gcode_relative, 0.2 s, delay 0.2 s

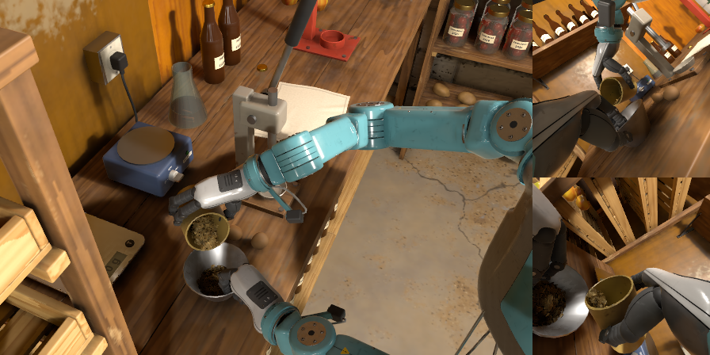R 593 -402 111, 30 -30 -90, 94 -7 34, 71, tips 16 4 124, 21 90 125, 4 90 125. L 574 -278 45, 22 -55 -81, -30 75 -59, 0, tips 15 -37 124, 22 -51 125, 5 -53 125. Camera 703 201 826, -26 -65 -71, -93 36 1

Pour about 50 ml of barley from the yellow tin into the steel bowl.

T1 G91 G1 X1.1 Y-0.4 Z1.4 A0.0 B0.0 C0.0 S56.7
T2 G91 G1 X1.3 Y5.0 Z2.5 A0.0 B0.0 C0.0 S0.0
T2 M100 (thumb) 0.9 -3.1 -2.0
T2 M100 (index) -0.5 1.7 -0.8
T2 M100 (middle) 0.6 1.2 0.3
